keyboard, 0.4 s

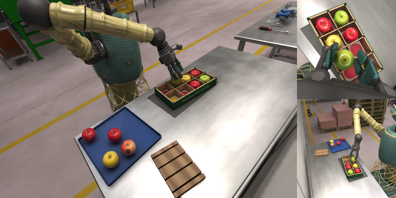R 101 476 721, 43 90 -10, -22 -1 -98, 56. Camera 599, -9 67 74, 99 14 0

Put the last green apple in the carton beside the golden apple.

> a4 f30 s2 x2
